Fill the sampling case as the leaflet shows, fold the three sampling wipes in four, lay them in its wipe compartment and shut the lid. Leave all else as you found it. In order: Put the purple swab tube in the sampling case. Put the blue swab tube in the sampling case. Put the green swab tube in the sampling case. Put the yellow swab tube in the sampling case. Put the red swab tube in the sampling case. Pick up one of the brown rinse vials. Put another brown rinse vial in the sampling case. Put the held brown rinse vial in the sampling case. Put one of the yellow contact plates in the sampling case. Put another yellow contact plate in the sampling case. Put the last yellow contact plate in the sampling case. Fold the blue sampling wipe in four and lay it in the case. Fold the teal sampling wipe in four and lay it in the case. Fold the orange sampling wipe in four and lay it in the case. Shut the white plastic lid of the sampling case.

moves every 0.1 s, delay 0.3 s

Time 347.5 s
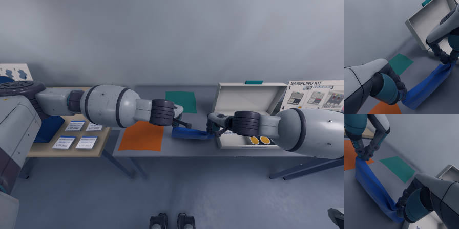C550 R554641335500600501479499598000t521546653i531561654m506560654e662558262 L504631338500600501469501405000t520448653i530438655m505440654e380567318 E500550

R500508491 L499507493e502502500
R500506494 L499504496
R500504497 L500504498
L500502499
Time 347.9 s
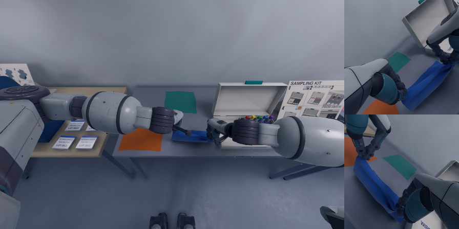C550 R554645330500600501479499598000t521546653i531561654m506560654e663560260 L504635334500600501469501405000t520448653i530438655m505440654e380569318 E500550

hold
hold
hold
hold
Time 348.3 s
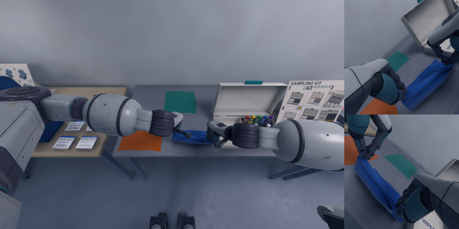C550 R554647329500600501479499598000t521546653i531561654m506560654e663560260 L504636333500600501469501405000t520448653i530438655m505440654e380570318 E500550

R500501499 L500500499499500501500
R500501498499500500500 L500501498498500501500
R500502496497500499500 L501503496496500501500
R500503495495500499500 L500505494494500502500
R500505493493500498500 L500506492493500503500
R500506492492500498500 L501506491492500503500
